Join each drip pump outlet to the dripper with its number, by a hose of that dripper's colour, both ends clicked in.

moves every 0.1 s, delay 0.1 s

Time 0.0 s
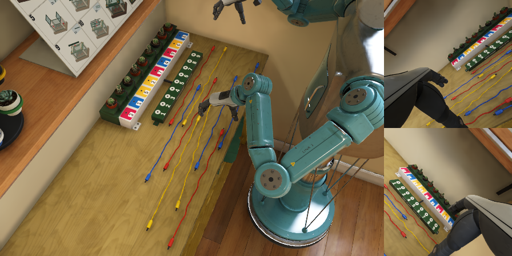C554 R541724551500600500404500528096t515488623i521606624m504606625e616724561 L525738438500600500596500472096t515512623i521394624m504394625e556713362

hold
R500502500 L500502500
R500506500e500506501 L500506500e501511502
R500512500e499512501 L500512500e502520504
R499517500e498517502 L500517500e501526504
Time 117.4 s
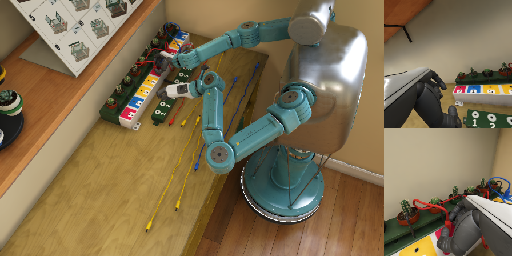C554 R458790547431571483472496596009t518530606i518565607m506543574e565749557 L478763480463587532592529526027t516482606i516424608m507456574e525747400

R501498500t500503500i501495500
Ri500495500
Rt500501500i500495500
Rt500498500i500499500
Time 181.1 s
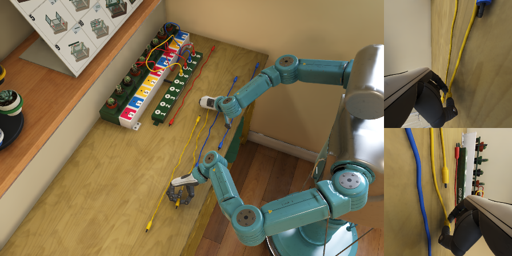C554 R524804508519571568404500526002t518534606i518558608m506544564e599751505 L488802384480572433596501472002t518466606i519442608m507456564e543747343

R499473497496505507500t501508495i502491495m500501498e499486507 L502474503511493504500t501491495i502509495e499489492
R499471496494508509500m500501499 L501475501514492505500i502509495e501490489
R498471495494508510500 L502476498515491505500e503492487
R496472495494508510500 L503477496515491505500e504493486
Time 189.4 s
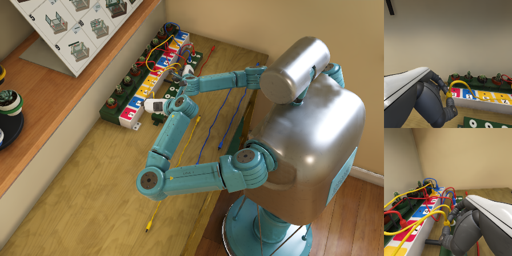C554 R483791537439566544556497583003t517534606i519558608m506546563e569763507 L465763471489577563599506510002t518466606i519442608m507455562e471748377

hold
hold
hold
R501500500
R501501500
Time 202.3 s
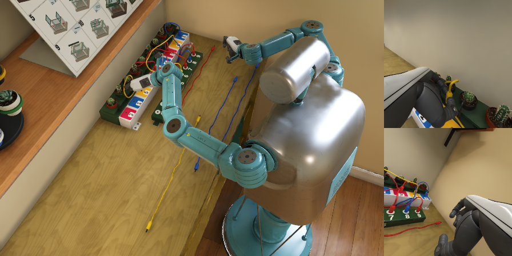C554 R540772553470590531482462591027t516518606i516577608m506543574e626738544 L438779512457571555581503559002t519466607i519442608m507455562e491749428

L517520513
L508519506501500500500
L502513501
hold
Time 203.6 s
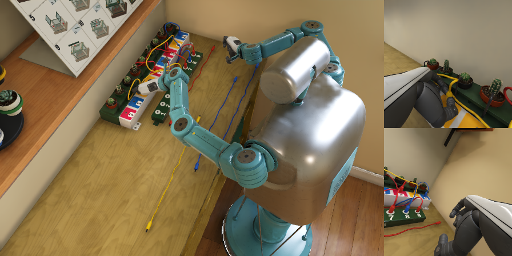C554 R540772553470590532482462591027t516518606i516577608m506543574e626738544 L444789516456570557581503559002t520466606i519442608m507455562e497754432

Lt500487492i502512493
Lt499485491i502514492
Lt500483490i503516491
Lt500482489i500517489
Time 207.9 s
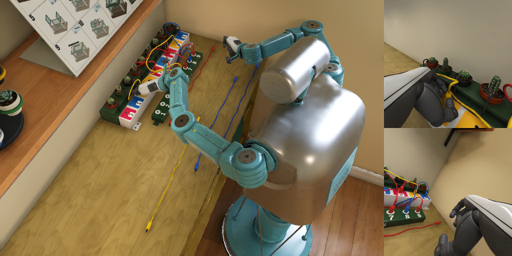C554 R540772553470590532482462591027t516518606i516577608m506543574e626738544 L444790517457570556581503559003t518465604i518438606m507457571e497751434

Lt500508502i499495502
Lt500503501i500498501
Lt500499500i500502500
L499501500t500495500i501505500
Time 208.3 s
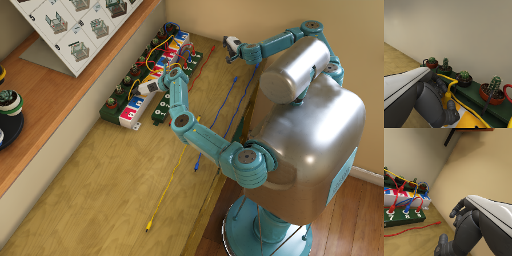C554 R540772553470590532482462591027t516518606i516577608m506543574e626738544 L444790517457570556581503559011t518472606i517435608m507457574e497751434

L498501500
Lt500496500i501505500
Li500505500
Lt500503500i500505500
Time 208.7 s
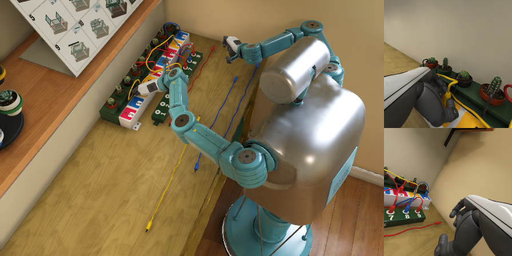C554 R540772553470590532482462591027t516518606i516577608m506543574e626738544 L444791517457570556581503559004t518467606i518440608m507457574e497751434

Lt500501499i500502499
L500503500t501492496i502508495m500500498
L502506501t502484491i503514490m500500497e502499502
L503508501t502481490i504516489m500500497e502498503
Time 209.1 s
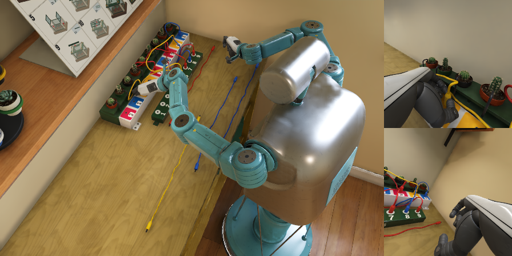C554 R540772553470590532482462591027t516518606i516577608m506543574e626738544 L444791517457570556581503559003t518468606i519443607m507457574e497751434

L502509501t501483491m500500497e502499503
L502510501t501483491i503518489m500500497
L503510500m500500497
L503509500m500500497
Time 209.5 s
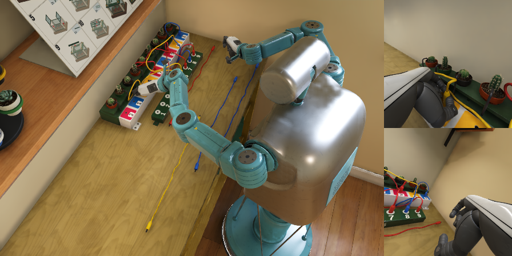C554 R540772553470590532482462591027t516518606i516577608m506543574e626738544 L444792517456570557581503559000t519464604i519443607m507457570e498750435

L502506500
L502505499i504519488m500500497
hold
Lt501485492i504519487m500500497
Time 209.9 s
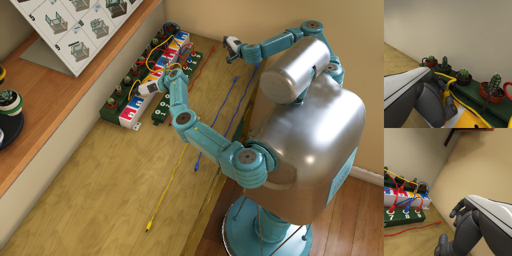C554 R540772553470590531482462591027t516518606i516577608m506543574e626738544 L444792517456570557581503559000t519464604i519443607m507457567e497750435

hold
Lt501487494i504516490m500499499
L502504499t500494498i501507497
L502502499t500501500i500500501m500500501
L502501499i500499500
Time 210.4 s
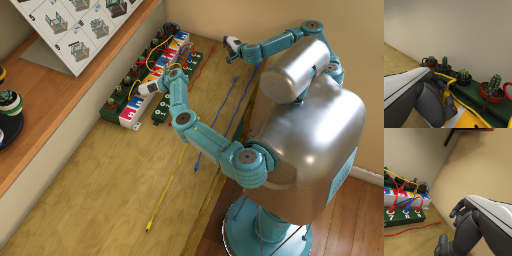C554 R540772553470590532482462591027t516518606i516577608m506543574e626738544 L444792517456570556581503559000t519464604i518442608m507456564e497750435

Lt500502500i500499500
L504496496t500502500i500498499
L508487491t500505500i500496499m500500501
R500500500 L510473487t499511501i499489499m500500505
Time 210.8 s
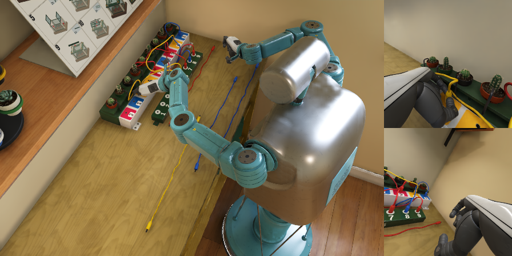C554 R540772553470590531482462591027t516518606i516577608m506543574e626738544 L445790516457570556581503559004t519467605i518439608m507456565e496750433

L510462486t498514503i498484499m500500506
L509457488t497510502i498487500m500500506e483482488
L507457490t498507501i499494500m500500505e486479492
L505471494
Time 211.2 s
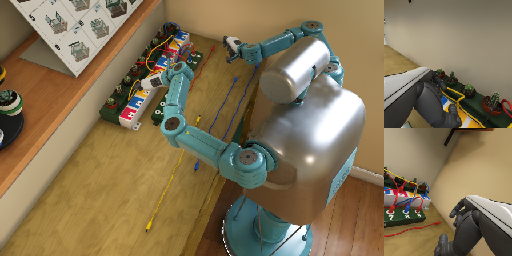C554 R540772553470590532482462591027t516518606i516577608m506543574e626738544 L449774510457570557581503559025t517480607i516424607m507457571e488746427

L502489498
hold
L499500500
Rt500501500i500498500
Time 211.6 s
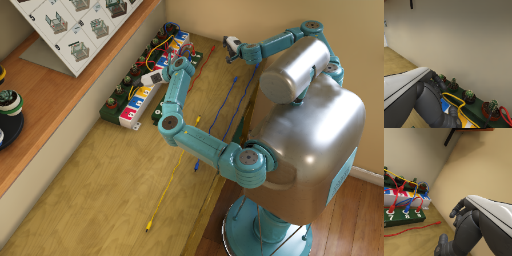C554 R540772553470590531482462591027t516518606i516577608m506543574e626738544 L450769509457570556581503559027t516483607i516424608m507457574e486742426

R499500506501497494500t501507500i501492500 L501500497494503500500
R499501513502493488500i501496499 L503501493488508500500
R498501517502491484500t501507499i501493498m500500499 L503501491485511499500
R498500518502491483500t500499500i500497500m500500501 L503501491484511499500
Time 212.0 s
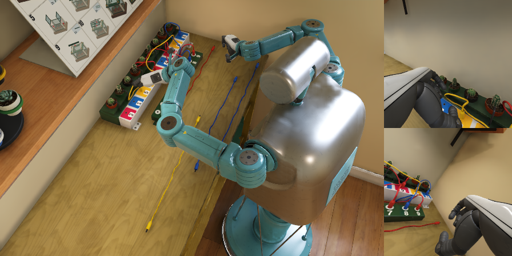C554 R540772557479593531471464589019t517523606i517571607m506543574e627737544 L451769507461576551585509552027t516483607i516424608m507457574e485742424

R498500517502491483500t500499500i500496501e496489501 L503501491484510499500
R499501517502491484500t500499500i500497501m500500501e496488501 L504502491484511498500
R498500517502491484500t500503500 L504501491484511498500
R498500517502491483500t500504500 L504501491484511499500
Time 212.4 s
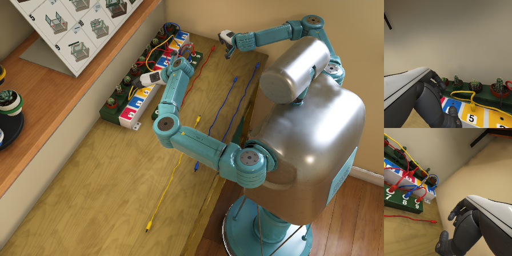C554 R540773564499595532452471583016t517524606i517567608m506543575e625732545 L453770503469588537592518534027t516483607i516424608m507457574e482739421

R498501518502491483500t500502500i500498499 L504502491484511499500
R498501518502491484500t501508497i502491496m500500498 L503502491484510499500
R498501517502491484500t501502500i500499500m500501500 L503501491484510499500
R498501517502491483500i500502501 L504501491484511499500
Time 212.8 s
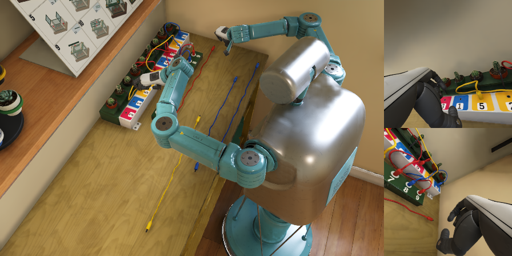C554 R540773572517592536435484574008t517529605i518562606m507543574e621730545 L455771498475595519596523514027t516483607i516424608m507457574e480736420

R498501517502491483500i499505502m500500501 L504501491484511498500e497489497
R498500516502491484500 L503501491484510498500
R499500511502493489500 L503501491484510499500
R500500505 L504501492485511499500
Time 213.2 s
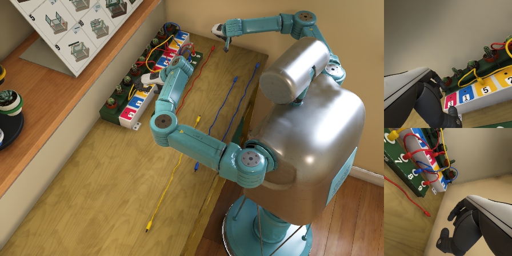C554 R540773579534585541424499565011t518529606i518566608m507543574e616727545 L456772493478597500597522492027t516483607i516424608m507457574e479732419

L504501492485511499500
L504501491484511499500
L504502491484511499500
L504502492484510498500
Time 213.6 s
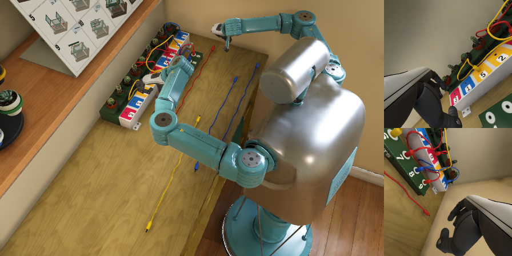C554 R540773580535584542423500564011t518528606i518566608m507543574e615727545 L458772489477595481594517471027t516483607i516424608m507457574e479730418

L503501492484510498500
L504502492484511499500
L504502491484511499500
L504502492485510499500
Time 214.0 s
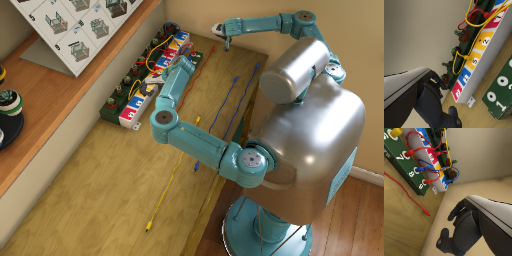C554 R540773580535584542423500564011t518528606i518566608m507543574e615727545 L459773484474589462588507454027t516483607i516424608m507457574e479728419

L502501495490507499500
L501500498
L500500499499500500500
hold
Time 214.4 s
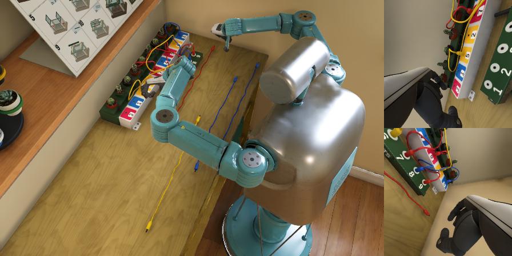C554 R540773580535584542423500564011t518528606i518566608m507543574e615727545 L460773482471584454584500446027t516483607i516424608m507457574e479727419

hold
B495498504
B485494511
B473488520
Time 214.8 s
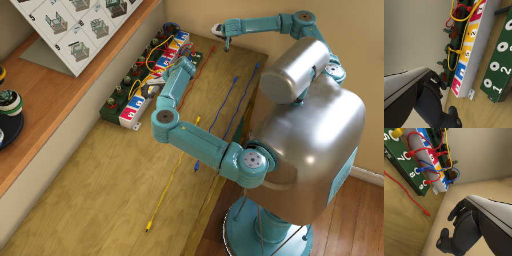C554 R540773579535584542422500563011t518528606i518566608m507543574e615727544 L460774480472584453585499447027t516483607i516424608m507457574e480727419

B463483528
B455479535
B449477540
B445475543
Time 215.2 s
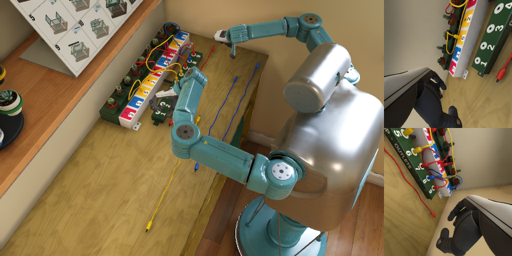C554 R543773567530584545417500555011t518528606i518566608m507543574e620727540 L473773461476584451590500456027t516483607i516424608m507457574e496727404

B444474543
B447475541
B452478537
R499501500 B459481532
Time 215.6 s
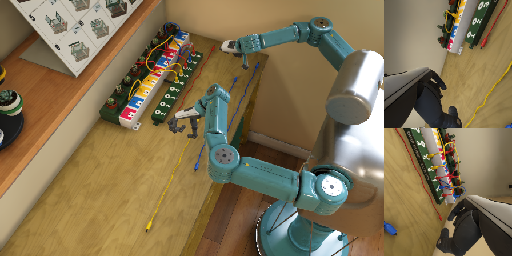C554 R549773551524584549410500544011t518528606i518566608m507543574e629727534 L494773437482584448595500468027t516483607i516424608m507457574e524727383

B468485526
B478491518
B490496508
hold
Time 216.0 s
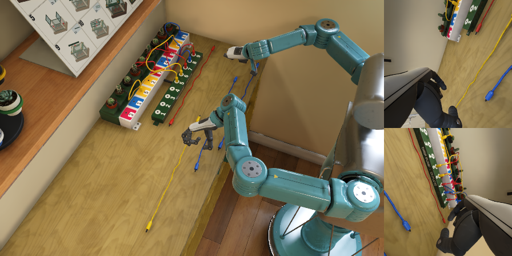C554 R553773542520584551407500538011t518528606i518566608m507543574e634727531 L506773425486584447597500474027t516483607i516424608m507457574e542727372

hold
hold
hold
hold
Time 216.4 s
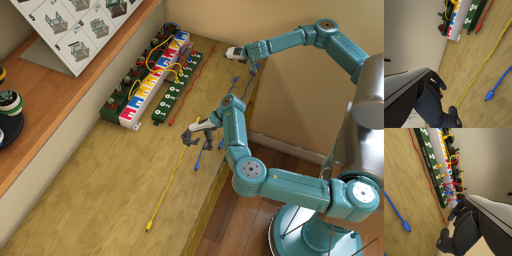C554 R552773543520584551407500538011t518528606i518566608m507543574e634727532 L505773425486584447597500474027t516483607i516424608m507457574e543727372

hold
R502517501 L501517500t500495499i500504500
R504534501 L502534500500501500500t501494499i501509500
R504546502 L502545501i501507500
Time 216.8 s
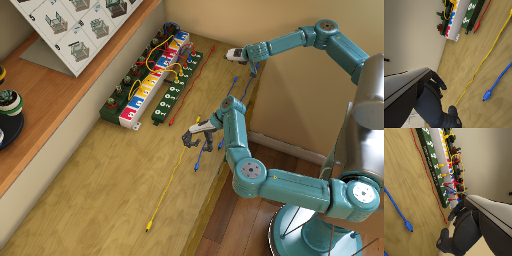C554 R553778543520584551407500538011t518528606i518566608m507543574e635728532 L506778425486584447597500474024t516481607i516426608m507457574e543728372

R504547502 L501546501500501500500i501505500
R503542501e499516498 L501541500500501500500t500499500i500503500e503519502
R502533501e497511497 L501533500
R501519500 L501519500501501500500t500497500i500502500
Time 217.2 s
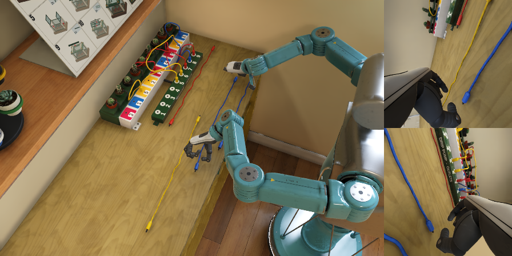C554 R554796544521584551407500538011t518528606i518566608m507543574e635736531 L506796425485584447596500473017t517477606i517433608m507457574e544738373

Lt500496500
R500500500 Lt501496500
Lt501497499i501504498
Lt500499500i500500501
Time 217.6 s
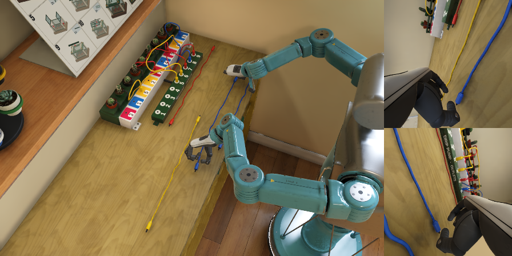C554 R554799544520584551407500538011t518528606i518566608m507543574e635738531 L506799425485584448596500472012t517473606i517434608m507457574e544740373

Lt500498499i500502499
L499500500t500500501i500498501
R499499500 Li500499500
hold
hold
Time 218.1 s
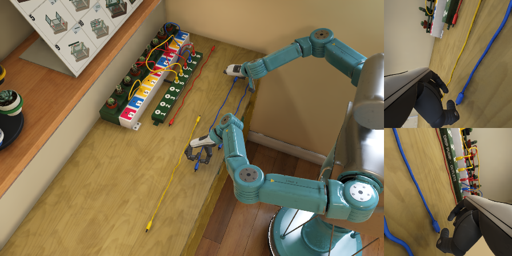C554 R554799544520584551407500538011t518528606i518566608m507543574e635738531 L506799425485584448596500472010t517471606i518435607m507457574e544740373

hold
R501511502500501500500 L499511499
R502522504 L499521497
R501524503 L499523497
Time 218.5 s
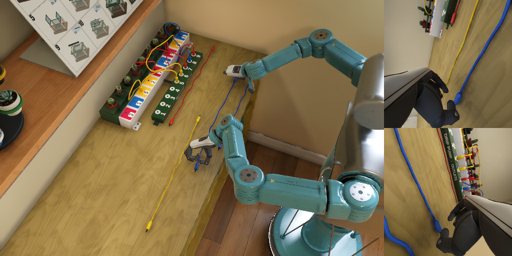C554 R554802544521584550408500538011t518528606i518566608m507543574e634739530 L506802425485584448596500472011t517472606i518435607m507457574e545741373

R500517501 L500517499
R500509500 L500509500
R500503500
hold
